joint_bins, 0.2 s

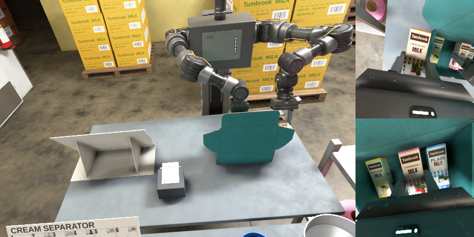R joints 92 -9 -117 78 -63 -10 -2, 566 32 841, 30 0 -95, 0 -100 0, 46. L joints 103 36 -110 117 -71 -16 -11, 539 241 941, 34 0 -94, 0 -100 0, 47. Torso joints 728. Base. Camera 1363 -185 1685, -77 -7 -63, -1 100 -9

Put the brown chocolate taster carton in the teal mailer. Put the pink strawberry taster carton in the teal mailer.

121 126 124 122 133 124 124 98 128 128 128 129 128 128 129 99 128 128 128 128
